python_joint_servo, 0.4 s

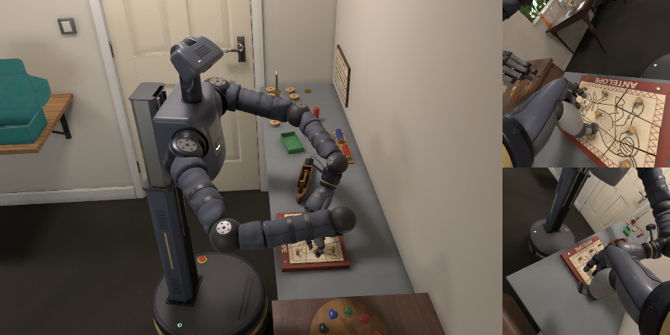R joints 68 55 -59 74 111 -109 -103, 490 -352 942, 0 0 -100, -59 81 0, 14, tips 15 27 124, 15 67 125, 6 43 74, -10 40 66, -21 39 59. L joints 78 0 -90 63 114 -67 -66, 474 -146 873, -3 0 -100, 52 85 -2, 40, tips 15 -9 124, 15 -85 126, 6 -43 74, -10 -40 66, -22 -39 59. Torso joints 667. Base. Camera 527 -1388 1976, -17 80 -57, 98 17 -5
right.servo_j([1.183, 0.964, -1.036, 1.296, 1.938, -1.907, -1.794])
right.gripper.move(0.014)
right.move_thumb(0.015, 0.027, 0.124)
right.move_index(0.015, 0.067, 0.125)
right.move_middle(0.006, 0.043, 0.074)
right.move_ring(-0.010, 0.040, 0.066)
right.move_little(-0.021, 0.039, 0.059)
left.servo_j([1.359, -0.003, -1.565, 1.102, 1.990, -1.177, -1.154])
left.gripper.move(0.040)
left.move_thumb(0.015, -0.009, 0.124)
left.move_index(0.015, -0.085, 0.126)
left.move_middle(0.006, -0.043, 0.074)
left.move_ring(-0.010, -0.040, 0.066)
left.move_little(-0.022, -0.039, 0.059)
torso.move(0.667)
base.move(0.000, 0.000, 0.000)

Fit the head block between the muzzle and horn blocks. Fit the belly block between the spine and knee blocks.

right.servo_j([1.186, 0.964, -1.036, 1.298, 1.939, -1.909, -1.790])
right.gripper.move(0.013)
right.move_index(0.015, 0.066, 0.125)
left.servo_j([1.523, 0.253, -1.562, 1.488, 1.953, -1.056, -0.726])
left.gripper.move(0.041)
left.move_thumb(0.015, -0.008, 0.124)
left.move_index(0.015, -0.085, 0.125)
left.move_middle(0.006, -0.044, 0.074)
left.move_ring(-0.010, -0.041, 0.066)
left.move_little(-0.021, -0.040, 0.060)
torso.move(0.665)
